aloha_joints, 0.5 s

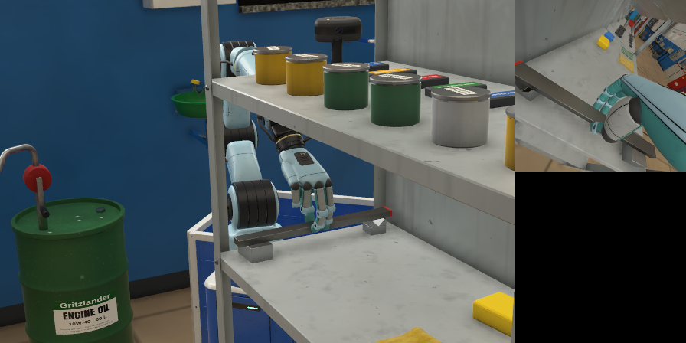R joints -35 -54 63 95 12 39 -18, 585 283 54, 3 3 -100, 69 72 4, 24, tips 18 34 148, 29 75 149, 6 76 149, -12 51 67, -26 50 60. Camera 2087 747 625, -89 -35 -28, -36 93 -3
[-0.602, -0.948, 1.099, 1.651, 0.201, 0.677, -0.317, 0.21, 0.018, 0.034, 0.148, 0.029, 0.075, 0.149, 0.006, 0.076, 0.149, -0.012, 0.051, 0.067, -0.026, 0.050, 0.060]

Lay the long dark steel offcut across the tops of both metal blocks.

[-0.602, -0.947, 1.101, 1.654, 0.202, 0.671, -0.319, 0.24, 0.018, 0.031, 0.147, 0.029, 0.078, 0.149, 0.006, 0.078, 0.149, -0.012, 0.051, 0.066, -0.026, 0.050, 0.060]
